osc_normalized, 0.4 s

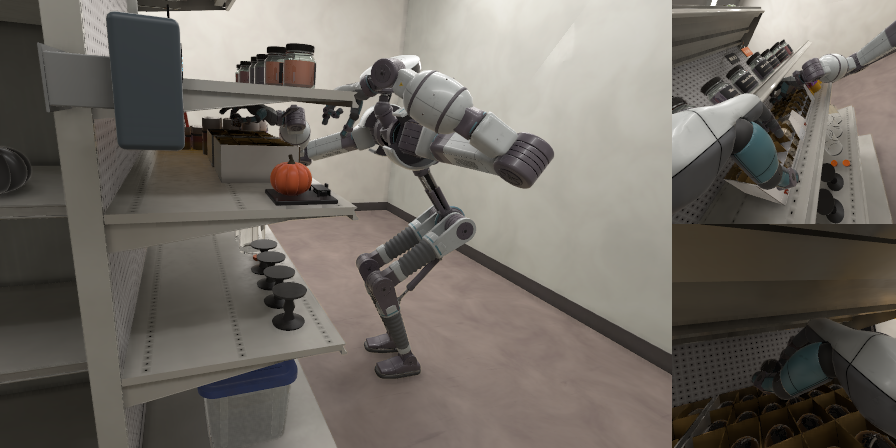R 752 -24 1116, 73 50 -46, 67 -43 60, 52, tips 61 31 150, 31 76 152, 6 130 154. L 425 304 1138, 30 -23 -92, -58 73 -37, 43, tips 21 -14 153, 21 -101 155, 9 -55 93. Camera 682 1632 1217, -20 -94 -29, -98 19 7

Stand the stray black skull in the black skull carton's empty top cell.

[0.325, -0.127, -0.023, -0.099, -0.050, -0.210, 0.37, 0.000, 0.000, 0.000, 0.000, 0.000, 0.000, 0.000, 0.000, 0.000, 0.000, 0.000, 0.000, 0.000, 0.000, 0.000, 0.28, 0.000, 0.000, 0.000, 0.000, 0.000, 0.000, 0.000, 0.000, 0.000]
